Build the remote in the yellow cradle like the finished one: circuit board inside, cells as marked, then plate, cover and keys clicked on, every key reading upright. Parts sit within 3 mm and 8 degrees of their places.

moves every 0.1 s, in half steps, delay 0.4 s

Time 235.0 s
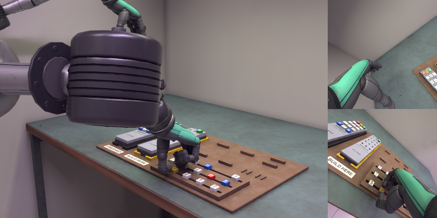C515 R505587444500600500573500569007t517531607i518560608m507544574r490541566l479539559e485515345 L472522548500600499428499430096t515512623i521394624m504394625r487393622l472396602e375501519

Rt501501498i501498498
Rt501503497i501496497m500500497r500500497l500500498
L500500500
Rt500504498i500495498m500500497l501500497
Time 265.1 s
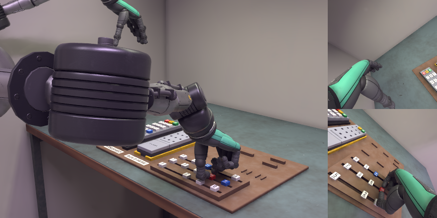C515 R524587435500600500573500568003t517532607i518558608m507543574r490540566l478539559e482517339 L472522548500600499428499430096t515512623i521394624m504394625r487393622l472396602e375501519

Rt500500499i500498500r500500499l500500499
Rt500499501i500500501m500500501r500500501l500500501
Rt500498501i500501501m500500501r500500501l500500501
Rt500497501i500502500
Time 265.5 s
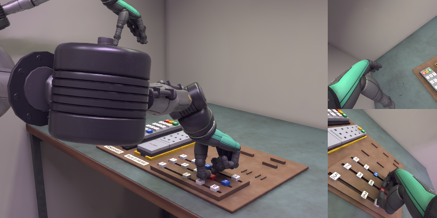C515 R524587435500600500573500568003t518533607i518558608m507543574r490540566l478539559e482517339 L472522548500600499428499430096t515512623i521394624m504394625r487393622l472396602e375501519

Rt500497500i500503500
Ri500503500
Rt500498500
hold
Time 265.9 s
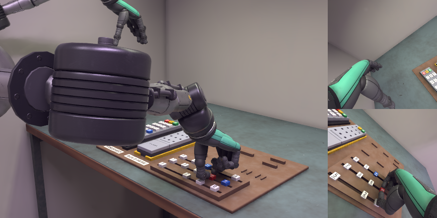C515 R524587435500600500573500568005t518531608i518559609m507543575r490540566l478539560e482517339 L472522548500600499428499430096t515512623i521394624m504394625r487393622l472396602e375501519

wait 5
Rt500506499i500493499l501500500
hold
hold
Rt500501500i500498499
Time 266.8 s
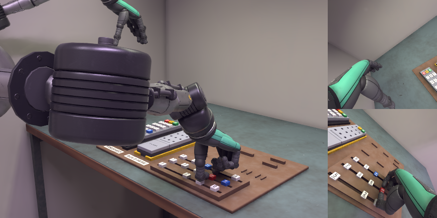C515 R524587435500600500573500568009t518529607i518561609m507543575r490540566l478539560e482517339 L472522548500600499428499430096t515512623i521394624m504394625r487393622l472396602e375501519

Rt500501498i501496497m500500499r500500499l500500499
Rt500502498i501494496m500500497r500500497l500500497
Rl501500497
Rt500504498m500500497r500500497
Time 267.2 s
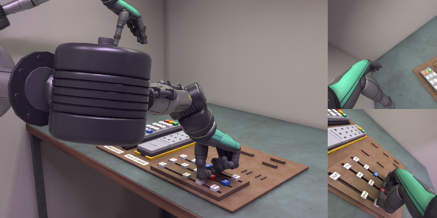C515 R524587435500600500573500568003t517533607i518558609m507543575r490540566l479539560e482517339 L472522548500600499428499430096t515512623i521394624m504394625r487393622l472396602e375501519

Rm500500497r500500497l501501498
R500502500m500500497l500500498
Rm500500497r500500497l500500498
R500494500m500500497r500501497l500500498
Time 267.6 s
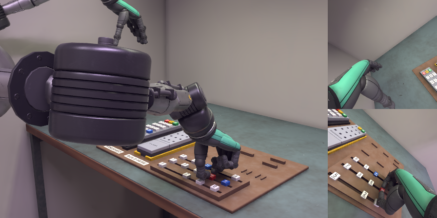C515 R524587435500600500573500568003t518533607i518557609m507544572r490540563l479539557e482517339 L472522548500600499428499430096t515512623i521394624m504394625r487393622l472396602e375501519

R500482500
R498468504m500500497l500501498
R499456511
R496460537m500501498r500501499l500501499
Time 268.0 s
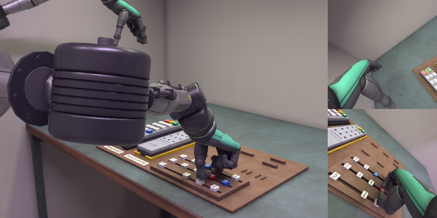C515 R524586435500600500573500568003t518533607i518557609m507544568r490540560l479539554e482517339 L472522548500600499428499430096t515512623i521394624m504394625r487393622l472396602e375501519

R493472572
R490486597
R490494607e535474602
R489498608500502500500e528474606
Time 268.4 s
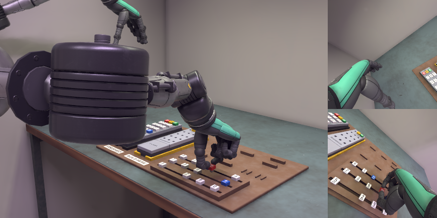C515 R524579438500600500573500568003t518533607i518557609m507544565r490541558l478540553e483515340 L472522548500600499428499430096t515512623i521394624m504394625r487393622l472396602e375501519

R489498608e519480605
R489500608e512490608
R490500607e503494604
R490500607e496500605
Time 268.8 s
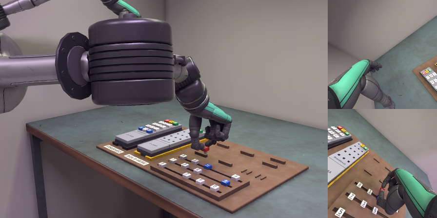C515 R523577459499600500573501568003t518533607i518557609m507545564r490542558l478541552e490510360 L472522548500600499428499430096t515512623i521394624m504394625r487393622l472396602e375501519

R490500607502502499500e489504606
R489500608e481508605
R489500606e473514605
R491504591e469518590
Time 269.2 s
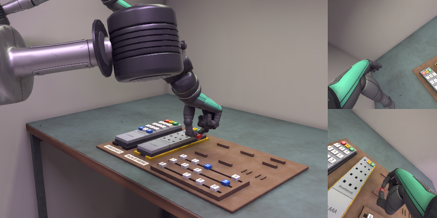C515 R521577481499600499573501568003t518533607i518557609m507545564r490542558l478541552e491509382 L472522548500600499428499430096t515512623i521394624m504394625r487393622l472396602e375501519

R494512566
R498512540
hold
hold
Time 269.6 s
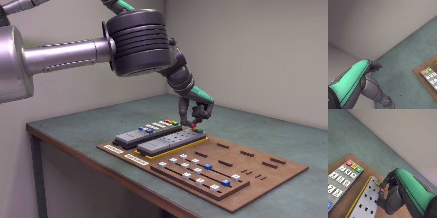C515 R519578503499600499574501567003t518533607i518557609m507545564r490542558l478541552e487511404 L472522548500600499428499430096t515512623i521394624m504394625r487393622l472396602e375501519

hold
hold
R500502500
R500504503
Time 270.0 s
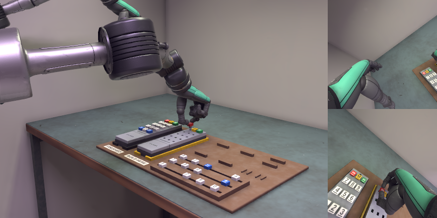C515 R519579508500600500574500567003t518533607i518557609m507545564r490542558l478541552e484513409 L472522548500600499428499430096t515512623i521394624m504394625r487393622l472396602e374501519

R498506501
R498506501
hold
hold
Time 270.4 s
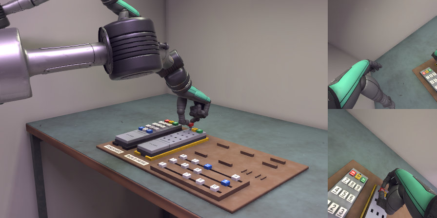C515 R519580508500600500574500567003t518533607i518557609m507545564r490542558l478541552e484514409 L472522548500600499428499430096t515512623i521394624m504394625r487393622l472396602e374501519

hold
hold
R500502500t500503498i501496498
R500506500t500501499i500498499
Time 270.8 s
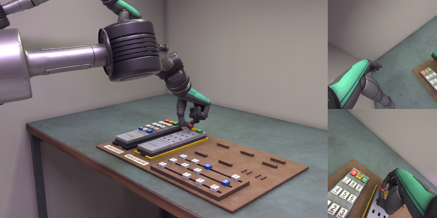C515 R519581508500600500574500567003t518533607i518557609m507545564r490542558l478541552e484514410 L472522548500600499428499430096t515512623i521394624m504394625r487393622l472396602e374501519

Rt500499500i500501500
Rt500498500
R498496497t500497500i500503500
R497494492t500496500i499506500m500499503r500500502l500500502
R495494484t500499500m500500506r500499504l500500503
R491500476l500499503
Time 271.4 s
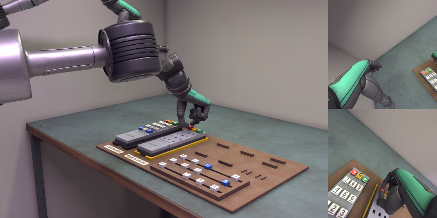C515 R519582509500600500574500567004t518533607i518558609m507545564r490542558l478541552e484515410 L472522548500600499428499430096t515512623i521394624m504394625r487393622l472396602e374501519

R492510481i500501499m499500506
R498522491r500500502l500500502
R499530498m500499503r500500502l501500502
R497536500r500500502
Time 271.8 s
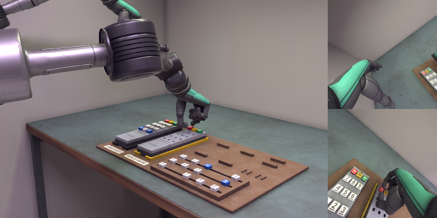C515 R518581506500600500574500567009t518529607i518563609m507544568r490541561l478541554e485514407 L472522548500600499428499430096t515512623i521394624m504394625r487393622l472396602e374501519

R498534497i499502503m500500501r500500502l500500502
Ri499503505r500500502l500500501
Ri499503507
Ri499504507l501499501
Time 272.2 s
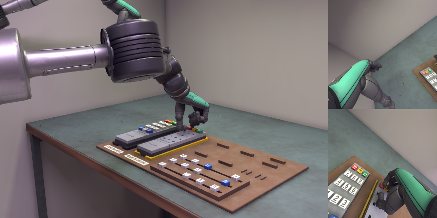C515 R517583505501600502574498567008t518530607i518562604m506543573r490541563l478540557e486515406 L472522548500600499428499430096t515512623i521394624m504394625r487393622l472396602e374500519

R496532495i498505508
R496536495i498506508
R496542495i498506509e497508510
Ri498507509
